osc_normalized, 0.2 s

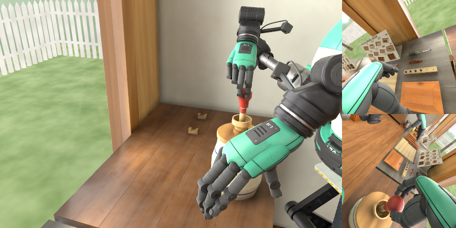R 355 -142 340, -1 -1 -100, 51 86 -1, 33, tips 15 23 124, 23 71 125, 5 71 125, -10 40 62, -21 40 56. L 539 280 337, 0 0 -100, -100 0 0, 96, tips 15 12 123, 21 -106 124, 4 -106 125, -12 -107 122, -28 -104 102. Base. Camera 710 626 652, -16 -89 -42, -98 18 -1

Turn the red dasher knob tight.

[0.000, 0.001, -0.041, 0.001, -0.001, -0.084, 0.63, 0.000, 0.000, 0.000, 0.000, 0.000, 0.000, 0.002, -0.002, -0.006, 0.000, 0.000, -0.011, 0.000, -0.003, -0.008, 0.000, 0.000, 0.000, 0.000, 0.000, 0.000, -1.00, 0.000, 0.000, 0.000, 0.000, 0.000, 0.000, 0.000, 0.000, 0.000, 0.000, 0.000, 0.000, 0.000, 0.000, 0.000, 0.000, 0.000, 0.000]
